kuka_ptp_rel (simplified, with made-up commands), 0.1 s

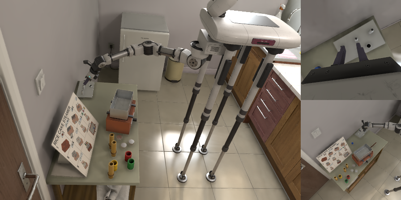R joints 36 86 -100 64 67 -58 51, 987 -76 100, 48 -12 -87, -25 -97 0, 34. Torso joints 673. Base. Camera 715 1347 1113, -12 -77 -62, -99 6 12

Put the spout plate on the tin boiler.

PTP_REL {A1 -0.42, A2 -0.51, A3 -1.03, A4 -1.93, A5 0.82, A6 1.72, A7 -1.43}
